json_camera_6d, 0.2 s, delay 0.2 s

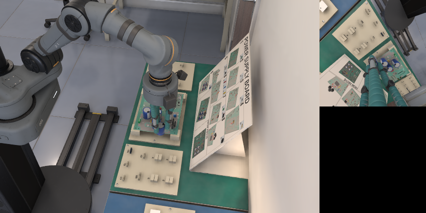R 2 59 1117, 0 68 73, -100 -6 5, 29. Base. Camera 1775, 0 -68 -73
{"arm": {"position": [0.002, 0.059, 1.117], "rotation": [-0.079, 0.728, -0.681, -0.997, -0.058, 0.054], "gripper": 0.029}, "base": [0.000, 0.000, 0.000]}

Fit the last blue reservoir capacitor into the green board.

{"arm": {"position": [-0.012, 0.045, 1.128], "rotation": [-0.367, 0.679, -0.635, -0.930, -0.267, 0.251], "gripper": 0.026}, "base": [0.000, 0.000, 0.000]}
